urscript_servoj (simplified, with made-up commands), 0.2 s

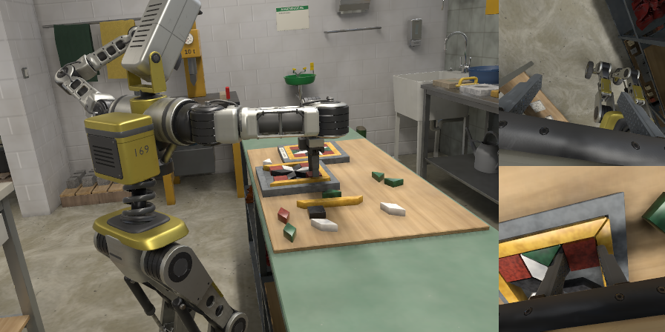R joints 88 59 -93 104 -92 87 91, 436 -278 921, 0 0 -100, -71 -70 0, 45. L joints 169 73 -128 115 -55 115 -137, 281 339 1179, 0 0 -100, 0 -100 0, 110. Torso joints 400. Base. Camera -665 -974 1368, 71 63 -31, 64 -76 -8
right: servoj([1.5446, 1.0327, -1.6169, 1.8206, -1.5993, 1.5102, 1.5855])
right: rq_move(151)
left: servoj([2.9417, 1.2654, -2.2400, 2.0058, -0.9532, 2.0127, -2.3922])
left: rq_move(0)
set_torso([0.400])
set_base([0.000, 0.000, 0.0000])

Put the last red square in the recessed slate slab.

right: rq_move(119)
set_base([0.000, 0.000, -0.0002])
